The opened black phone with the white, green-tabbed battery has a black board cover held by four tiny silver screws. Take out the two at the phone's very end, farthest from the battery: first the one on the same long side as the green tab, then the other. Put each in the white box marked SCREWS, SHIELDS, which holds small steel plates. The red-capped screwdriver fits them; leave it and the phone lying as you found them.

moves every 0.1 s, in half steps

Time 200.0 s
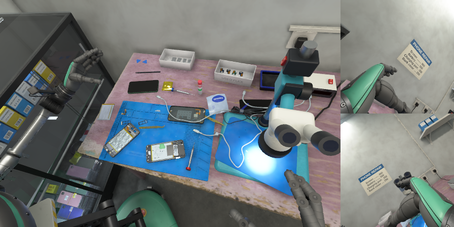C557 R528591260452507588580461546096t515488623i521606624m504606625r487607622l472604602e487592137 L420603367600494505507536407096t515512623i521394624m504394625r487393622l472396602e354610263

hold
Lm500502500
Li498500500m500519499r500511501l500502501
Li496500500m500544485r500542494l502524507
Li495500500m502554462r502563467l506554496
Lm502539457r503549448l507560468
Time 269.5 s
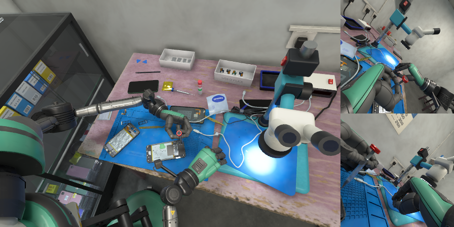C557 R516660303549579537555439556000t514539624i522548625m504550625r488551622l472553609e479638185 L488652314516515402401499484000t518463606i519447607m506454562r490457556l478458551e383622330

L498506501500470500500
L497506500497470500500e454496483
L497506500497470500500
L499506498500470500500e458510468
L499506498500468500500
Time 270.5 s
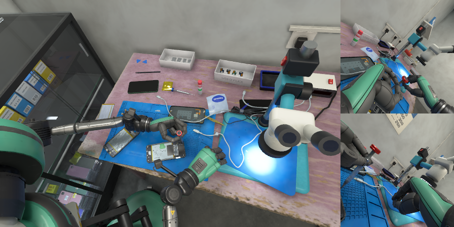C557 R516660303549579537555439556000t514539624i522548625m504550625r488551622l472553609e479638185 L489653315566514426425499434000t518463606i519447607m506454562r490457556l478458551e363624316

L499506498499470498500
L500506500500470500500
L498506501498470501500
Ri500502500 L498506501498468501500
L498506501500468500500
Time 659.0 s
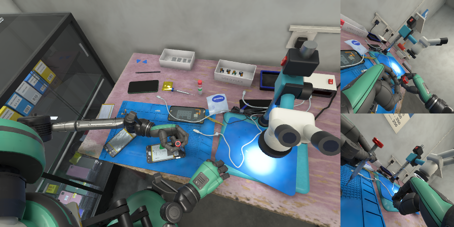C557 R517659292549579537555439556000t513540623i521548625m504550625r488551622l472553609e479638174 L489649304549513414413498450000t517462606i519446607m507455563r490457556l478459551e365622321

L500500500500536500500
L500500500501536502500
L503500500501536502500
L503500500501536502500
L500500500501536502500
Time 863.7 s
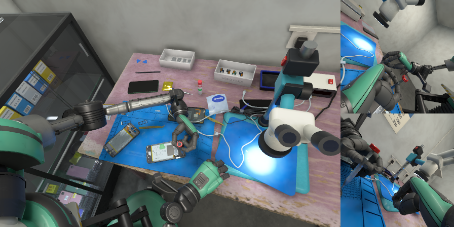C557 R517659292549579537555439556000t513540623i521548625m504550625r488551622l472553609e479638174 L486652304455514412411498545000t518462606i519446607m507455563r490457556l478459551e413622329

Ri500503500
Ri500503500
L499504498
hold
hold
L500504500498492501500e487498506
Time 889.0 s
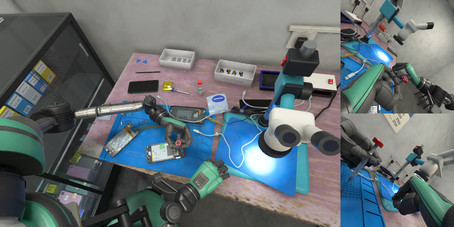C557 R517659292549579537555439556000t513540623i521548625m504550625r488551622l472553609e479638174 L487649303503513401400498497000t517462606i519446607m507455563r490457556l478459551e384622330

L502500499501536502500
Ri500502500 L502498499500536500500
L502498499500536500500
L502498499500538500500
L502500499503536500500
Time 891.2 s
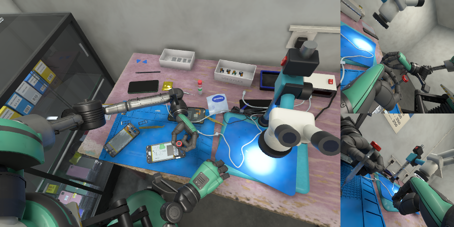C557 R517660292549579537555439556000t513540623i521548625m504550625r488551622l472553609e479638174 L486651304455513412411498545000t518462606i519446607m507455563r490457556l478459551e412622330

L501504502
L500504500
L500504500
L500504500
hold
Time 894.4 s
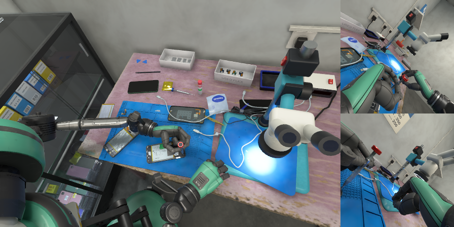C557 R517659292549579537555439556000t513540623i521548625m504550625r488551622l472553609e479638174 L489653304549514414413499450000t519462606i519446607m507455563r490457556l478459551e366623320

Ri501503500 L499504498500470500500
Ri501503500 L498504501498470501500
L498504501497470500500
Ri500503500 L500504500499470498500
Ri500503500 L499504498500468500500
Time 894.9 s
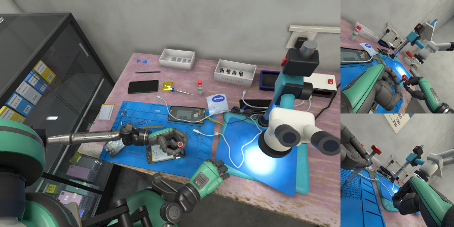C557 R517659292549579537555439556000t513540623i521548625m504550625r488551622l472553609e479638174 L490653304571514431430498428000t519462606i519446607m507455563r490457556l478459551e359627308

L497504500500468500500
L498504501500470500500
L500504500500470500500
L500504500499470498500
L499504498499470498500
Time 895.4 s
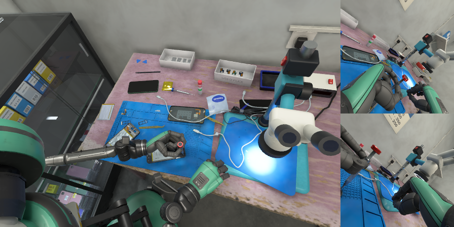C557 R517659292549579537555439556000t513540623i521548625m504550625r488551622l472553609e479638174 L490653305587514453453498412000t519462606i519446607m507455563r490457556l478459551e357632289

Ri500502500 L498504501500468500500
L498504501500470500500
L498506501500474500500
L500506500498480501500
Ri501503500 L500506500498488501500
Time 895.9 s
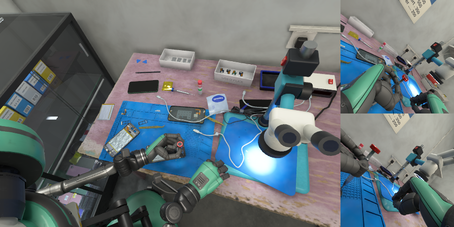C557 R517659292549579537555439556000t513540623i521548625m504550625r488551622l472553609e479638174 L490653305596514476475498403000t519462606i519446607m507455563r490457556l478459551e362634263

Ri501503500
Ri500503500
hold
hold
L498502501
L498498501
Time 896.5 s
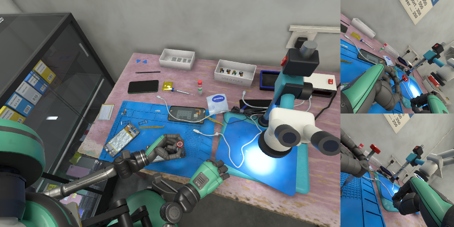C557 R517659292549579537555439556000t513540623i521548625m504550625r488551622l472553609e479638174 L490653306596514477477498403000t518462606i519446607m507455563r490457556l478459551e363634261

L500494500
L500490500500502500500
L500488500500508500500
L501488502502518499500
L501490502502528499500
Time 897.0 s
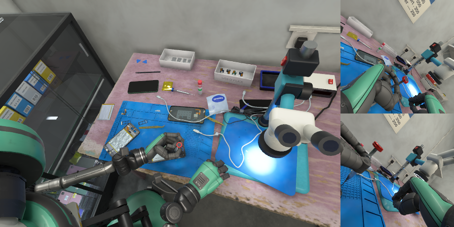C557 R517659292549579537555439556000t513540623i521549625m504550625r488551622l472553609e479638174 L490651305595514471471498404000t517462606i519446607m507455563r490457556l478459551e359634272

L501492502500534500500
L500496500500536500500
L500498500500536500500
L500498500500536500500
L500500500501538502500
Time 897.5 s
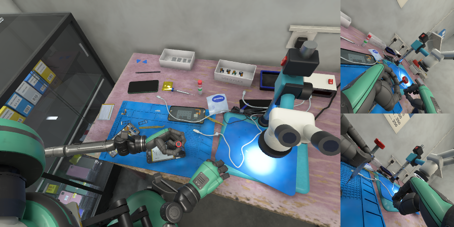C557 R517659292549579537555439556000t513540623i521549625m504550625r488551622l472553609e479638174 L490650305580513442441499419000t517462606i519446607m507455563r490457556l478459551e356628301

L501500502501538502500
L501500502500536500500
L500500500500536500500e526478562
L500498500501538502500
L500498503501538502500
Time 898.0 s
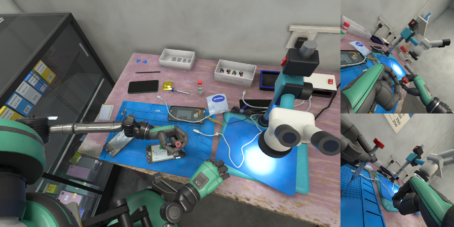C557 R517660292549579537555439556000t513540623i521549625m504550625r488551622l472553609e479638174 L489650304555514418417499444000t517462606i519446607m507455563r490457556l478459551e363621320

L501500502501536502500
L501500502501536502500t504485492i503515489
L500500500500536500500
L500500500500536500500
L501498502501536502500
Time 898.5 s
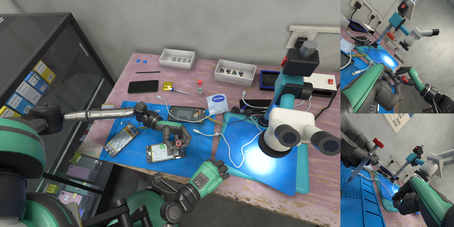C557 R517659292549579537555439556000t513540623i521549625m504550625r488551622l472553609e479638174 L488649303524513404403499476000t518462606i519446607m507455563r490457556l478459551e375620328

L501498502501536502500
L502500499501536502500
L502500499500538500500
L502498499500538500500
L500498500501536502500
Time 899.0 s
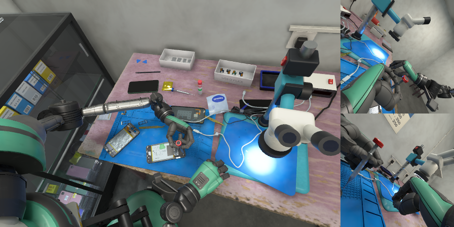C557 R517659292549579537555439556000t513540623i521549625m504550625r488551622l472553609e479638174 L487649303489513401401498511000t518462606i519446607m507455563r490457556l478459551e391622331

L500498500501536502500
Ri501502500 L502500499500536500500
L502500499500536500500
L500500497501528502500
Ri500503500 L500502497503520500500
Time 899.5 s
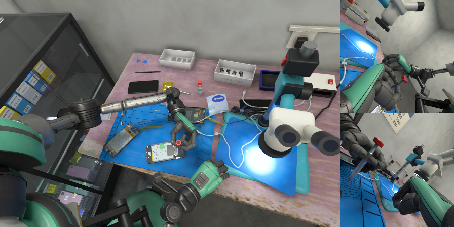C557 R517660292549579537556439556000t513540623i521548625m504550625r488551622l472553609e479638174 L486649303459513410409498541000t518462606i519446607m507455563r490457556l478459551e409622331

Ri500503500 L500506500
Ri500503500 L500508500500504500500
L499506498
L500504500
hold
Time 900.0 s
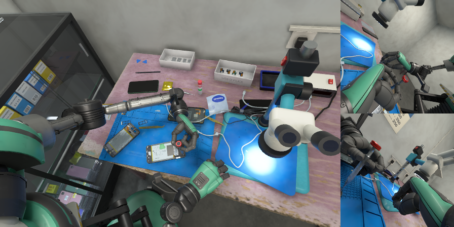C557 R517659292549579537555439556000t513540623i521548625m504550625r488551622l472553609e479638174 L486651303454513412411498546000t518462606i519446607m507455563r490457556l478459551e412622330

hold
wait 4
L498500501
L498502501
L498504501
hold
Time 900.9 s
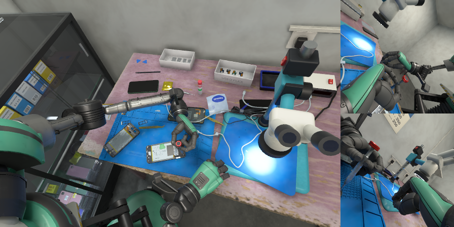C557 R517660292549579537555439556000t513540623i521548625m504550625r488551622l472553609e479638174 L486652304454514412411498546000t518462606i519446607m507455563r490457556l478459551e412622330

L500502500
L500504500
L500504500
L503504498
Ri500502500 L504506495
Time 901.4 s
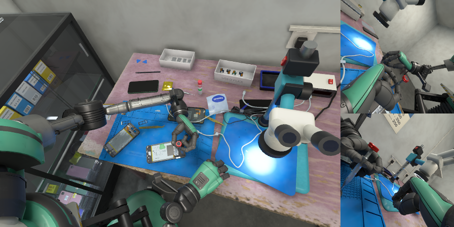C557 R517659292549579537555439556000t513540623i521548625m504550625r488551622l472553609e479638174 L486652304455514412411498546000t518462606i519446607m507455563r490457556l478459551e413622330

hold
hold
L500504500
hold
Ri501503500
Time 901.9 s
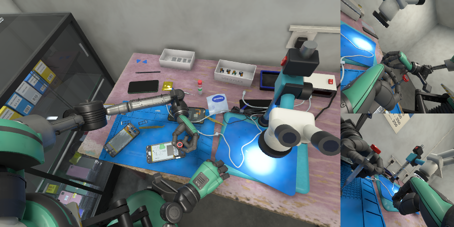C557 R517659292549579537555439556000t513540623i521548625m504550625r488551622l472553609e479638174 L486652303455514412411498546000t519462606i519446607m507455563r490457556l478459551e413622329

Ri501503500 L500500500
L500498500
Ri500503500 L498496501
Ri500503500 L498494501
hold
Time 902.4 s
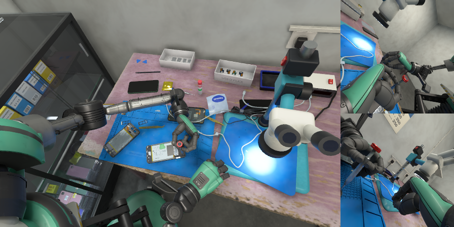C557 R517660292549579537555439556000t513540623i521548625m504550625r488551622l472553609e479638174 L486652303454514412411498546000t518462606i519446607m507455563r490457556l478459551e413622330

L498498501
hold
hold
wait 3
Ri500502500 Lt502484491i503514491
L500500500
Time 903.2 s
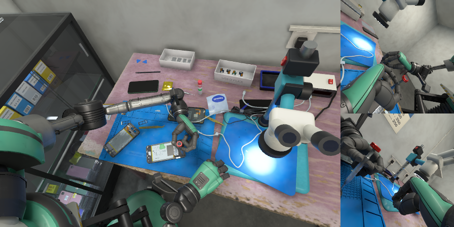C557 R517659292549579537555439556000t513540623i521548625m504550625r488551622l472553609e479638174 L486652304454514412411498546000t518462606i519446607m507455563r490457556l478459551e413622330

L500502500
hold
Ri501503500 L500502500
Ri501503500
L500502500
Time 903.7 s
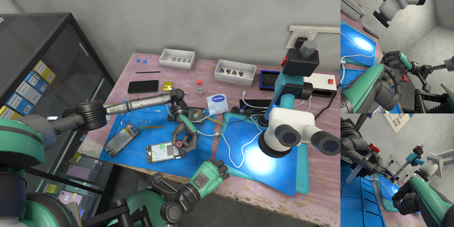C557 R517659292549579537555439556000t513540623i521548625m504550625r488551622l472553609e479638174 L486652304454514412411498546000t518462606i519446607m507455563r490457556l478459551e413622330

Ri500503500 L500502500
Ri500503500 L500504497
hold
L500502497
hold
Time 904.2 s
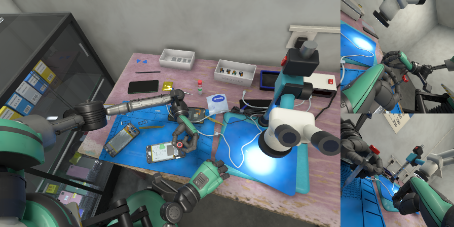C557 R517659292549579537555439556000t513540623i521548625m504550625r488551622l472553609e479638174 L486653303454514412411498546000t518462606i519446607m507455563r490457556l478459551e413622329

hold
L500500500
Ri500502500 L500498500
L500496500
L502494499
L502492499e497492507
Ri501503500 L500490500
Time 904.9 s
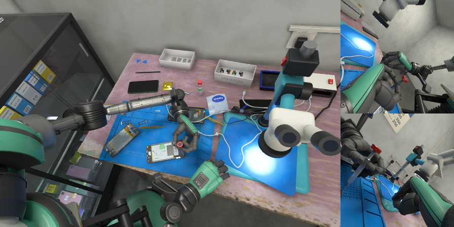C557 R517659292549579537555439556000t513540623i521548625m504550625r488551622l472553609e479638174 L487652303454514412411498546000t518462606i519446607m507455563r490457556l478459551e413621330

Ri501503500 L500490500
Ri500503500 L499492498
hold
L500498500
hold
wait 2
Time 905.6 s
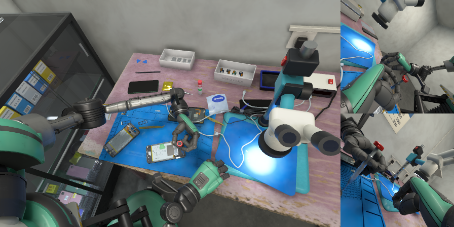C557 R517660292549579537555439556000t513540623i521548625m504550625r488551622l472553609e479638174 L487650303454514412411498546000t518462606i519446607m507455563r490457556l478459551e413621331

R502484486 L502486499508498497500
R504470471e514488471 L503476498515498494500
R507470454 L503484498525498490500
R510480444 L507498495532496487500
R511490439 L508506497535496488500
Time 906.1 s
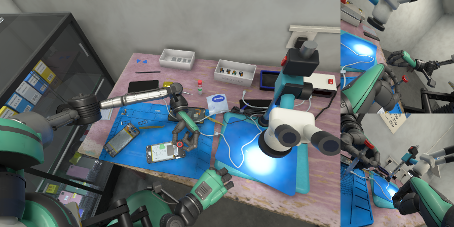C557 R518654283549579537556439556000t513540623i521549625m504550625r488551622l472553609e481636165 L488648303458532415410496543000t518462606i519446607m507455563r490457556l478459551e408618334

R510494441 L508506497535496488500
R509496450 L507506495537496486500
R505498462 L507506495537496486500
R505498479e508488480 L505508497535496488500
L507508495534496486500
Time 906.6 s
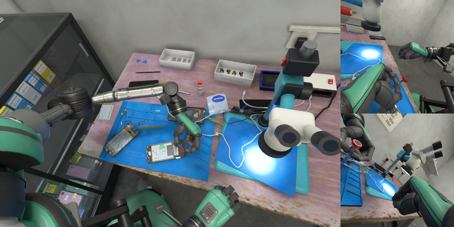C557 R520653271549579537555439556000t513540623i521549625m504550625r488551622l472553609e481631153 L490651302466563430408493538000t518462606i519446607m507455563r490457556l478459551e402614338

L507508495536496485500
L505506494537496486500
L504506492535496488500
L507508493535496488500
L507510493535496488500
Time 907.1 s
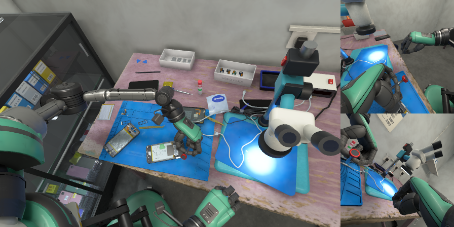C557 R520653271549579537556439556000t513540623i521549625m504550625r488551622l472553609e482631153 L492655301478587455406492533000t518462606i519446607m507455563r490457556l478459551e397610341

L505508494537496486500
L505508494537496486500
L506510491535498488500
L506512491535498488500
L507512493534496486500
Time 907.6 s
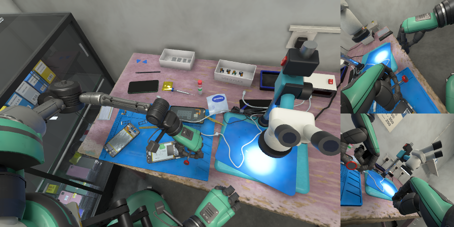C557 R520653271549579537556439556000t513540623i521549625m504550625r488551622l472553609e482631153 L494659301490599487404494528000t518462606i519446607m507455563r490457556l478459551e396609342

L505516494532496487500
L504522492529498489500
L504532495520498493500
L502540499
Ri501502500 L500542500502500499500e499508496
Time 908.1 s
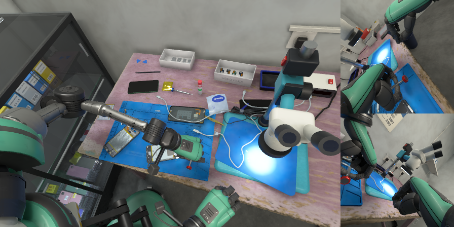C557 R520653271549579537556439556000t513540623i521549625m504550625r488551622l472553609e482631153 L496665300498600508403496524000t518462606i519446607m507455563r490457556l478459551e397613339

L500538500
L500522503
Ri500503500
Ri500503500
Ri500503500 L500498500
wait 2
L500500500t503484490
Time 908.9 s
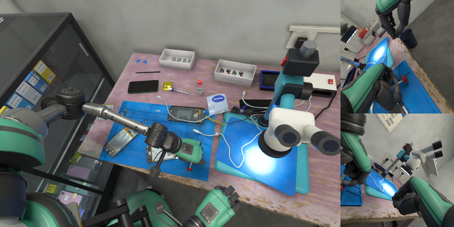C557 R520653271549579537556439556000t513540623i521548625m504550625r488551622l472553609e482631153 L495672300498600508403496524000t518462606i519446607m507455563r490457556l478459551e397614338

L500502500
L500506500
L500508500
L500506500
L500506500
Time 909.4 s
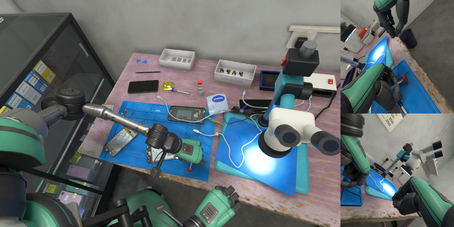C557 R520653271549579537556439556000t513540623i521548625m504550625r488551622l472553609e482631153 L496673300498600508403496524000t518462606i519446607m507455563r490457556l478459551e397614338

L500506500
L500506500
L500498500
hold
L500500500
